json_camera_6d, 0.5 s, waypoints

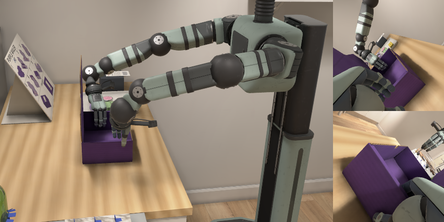R -247 49 1660, 2 95 30, 35 28 -90, 8, tips 14 26 104, 17 47 106, 3 45 105, -10 42 102. L -134 87 1331, -7 82 57, 19 57 -80, 26, tips 12 -20 104, 17 -59 105, 4 -58 105, -10 -59 102. Base. Camera 1530, 3 -92 -39
{"right": {"position": [-0.247, 0.049, 1.660], "rotation": [0.937, -0.120, 0.328, 0.349, 0.276, -0.895], "gripper": 0.008, "thumb": [0.014, 0.026, 0.104], "index": [0.017, 0.047, 0.106], "middle": [0.003, 0.045, 0.105], "ring": [-0.010, 0.042, 0.102]}, "left": {"position": [-0.134, 0.087, 1.331], "rotation": [0.978, -0.053, 0.201, 0.195, 0.571, -0.798], "gripper": 0.026, "thumb": [0.012, -0.020, 0.104], "index": [0.017, -0.059, 0.105], "middle": [0.004, -0.058, 0.105], "ring": [-0.010, -0.059, 0.102]}, "base": [0.000, 0.000, 0.000]}

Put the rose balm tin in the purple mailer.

{"right": {"position": [-0.247, 0.049, 1.660], "rotation": [0.937, -0.120, 0.329, 0.350, 0.277, -0.895], "gripper": 0.032, "thumb": [0.012, 0.014, 0.104], "index": [0.017, 0.062, 0.105], "middle": [0.003, 0.059, 0.105], "ring": [-0.010, 0.062, 0.102]}, "left": {"position": [-0.134, 0.087, 1.331], "rotation": [0.978, -0.053, 0.202, 0.196, 0.570, -0.798], "gripper": 0.027, "thumb": [0.012, -0.020, 0.104], "index": [0.017, -0.059, 0.105], "middle": [0.004, -0.058, 0.106], "ring": [-0.010, -0.059, 0.102]}, "base": [0.000, 0.000, 0.000]}
